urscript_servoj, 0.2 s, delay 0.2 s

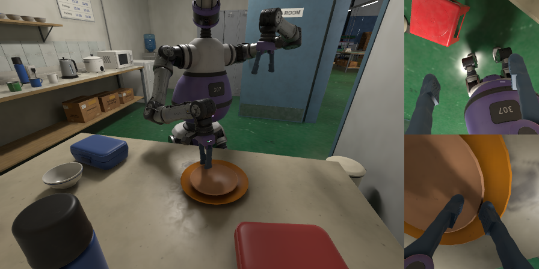R joints 37 28 -21 83 33 -102 113, 569 -340 41, 13 -2 -99, -98 15 -14, 24. L joints 106 21 -82 95 -73 102 -103, 441 60 337, 0 0 -100, 0 -100 0, 100. Torso joints 185. Camera 1061 -663 454, -76 47 -44, 53 85 0
servoj([0.6411, 0.4830, -0.3640, 1.4451, 0.5791, -1.7874, 1.9794]) # right
rq_move(193) # right
servoj([1.8523, 0.3645, -1.4271, 1.6575, -1.2814, 1.7845, -1.7973]) # left
rq_move(0) # left
set_torso([0.185])

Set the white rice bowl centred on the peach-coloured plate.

servoj([0.6717, 0.4909, -0.3498, 1.4882, 0.5921, -1.8625, 1.9897]) # right
rq_move(165) # right
